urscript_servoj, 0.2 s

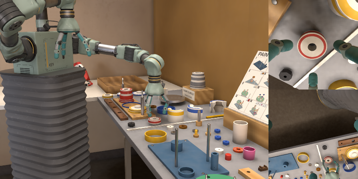R joints 118 41 -78 122 -102 130 130, 342 -172 370, 0 0 -100, 0 100 0, 142, tips 0 -82 147, 71 41 147, -71 41 147. L joints 81 18 -89 65 -129 103 40, 608 119 64, 0 0 -100, 91 42 0, 77, tips 0 47 146, 41 -23 146, -40 -24 146. Torso joints 379. Base. Camera 1159 -1138 473, -46 86 -21, 89 46 -2
servoj([2.0568, 0.7227, -1.3544, 2.1244, -1.7860, 2.2714, 2.2655]) # right
rq_move(0) # right
set_thumb([0.000, -0.082, 0.147]) # right
set_index([0.071, 0.041, 0.147]) # right
set_middle([-0.071, 0.041, 0.147]) # right
servoj([1.4204, 0.3133, -1.5523, 1.1308, -2.2511, 1.7918, 0.6991]) # left
rq_move(116) # left
set_thumb([0.000, 0.047, 0.146]) # left
set_index([0.041, -0.023, 0.146]) # left
set_middle([-0.040, -0.024, 0.146]) # left
set_torso([0.379])
set_base([0.000, 0.000, 0.0000])

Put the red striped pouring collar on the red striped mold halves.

servoj([1.4014, 0.3131, -1.5510, 1.1264, -2.2577, 1.7714, 0.7055]) # left
set_thumb([0.000, 0.046, 0.147]) # left
set_middle([-0.041, -0.024, 0.146]) # left
set_base([0.000, 0.000, 0.0006])
